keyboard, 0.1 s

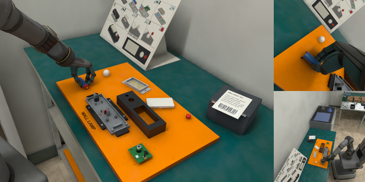R -175 465 701, 0 100 0, 82 0 57, 12, tips 12 28 104, 18 51 106, 3 53 106. Camera 499, 2 58 81, 100 -3 0

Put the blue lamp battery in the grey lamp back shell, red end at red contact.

> d2 r10 s3 x12
